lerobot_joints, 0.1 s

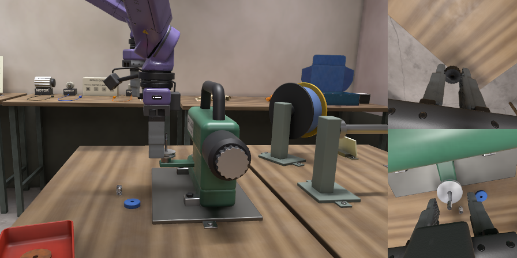R joints 109 15 50 85 -46 -69 97, 531 -72 94, 0 0 -100, -38 -93 0, 48. L joints 122 17 23 67 -12 -74 138, 623 258 176, 0 0 -100, -98 -21 0, 25. Torso joints 775. Base. Camera 273 -668 262, 49 85 -19, 87 -49 3
{"right_j1.pos": 109.2, "right_j2.pos": 15.0, "right_j3.pos": 49.5, "right_j4.pos": 85.2, "right_j5.pos": -45.9, "right_j6.pos": -69.0, "right_j7.pos": 97.4, "right_grip.pos": 51, "left_j1.pos": 122.3, "left_j2.pos": 17.3, "left_j3.pos": 23.1, "left_j4.pos": 67.2, "left_j5.pos": -12.1, "left_j6.pos": -73.9, "left_j7.pos": 137.7, "left_grip.pos": 27, "t1.pos": 774.9, "forward.pos": 0.0, "left.pos": 0.0, "turn_left.pos": 0.0}

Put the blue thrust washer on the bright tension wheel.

{"right_j1.pos": 111.8, "right_j2.pos": 18.8, "right_j3.pos": 47.2, "right_j4.pos": 96.2, "right_j5.pos": -51.5, "right_j6.pos": -64.2, "right_j7.pos": 102.3, "right_grip.pos": 51, "left_j1.pos": 122.4, "left_j2.pos": 17.2, "left_j3.pos": 23.1, "left_j4.pos": 67.1, "left_j5.pos": -12.0, "left_j6.pos": -74.0, "left_j7.pos": 137.8, "left_grip.pos": 0, "t1.pos": 774.1, "forward.pos": 0.0, "left.pos": 0.0, "turn_left.pos": 0.0}
